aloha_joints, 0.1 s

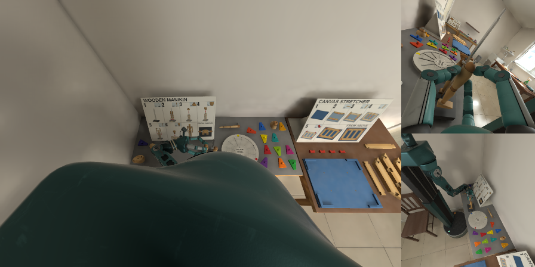R joints -68 10 66 -83 -105 -166, 325 103 943, 20 -98 -2, -98 -20 7, 26, tips 0 -25 153, 17 10 152, -17 10 151. Torso joints 746. Base. Head 23 64. Camera 88 25 1620, 41 18 -90, 39 -92 0
[-1.181, 0.178, 1.144, -1.442, -1.827, -2.905, 0.17, 0.000, -0.025, 0.153, 0.017, 0.010, 0.152, -0.017, 0.010, 0.151, 0.746, 0.000, 0.000, 0.000, 0.404, 1.109]

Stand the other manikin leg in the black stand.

[-1.161, 0.155, 1.150, -1.445, -1.799, -2.892, 0.07, 0.001, -0.010, 0.147, 0.010, -0.001, 0.147, -0.016, 0.002, 0.149, 0.746, 0.000, 0.000, 0.000, 0.404, 1.109]
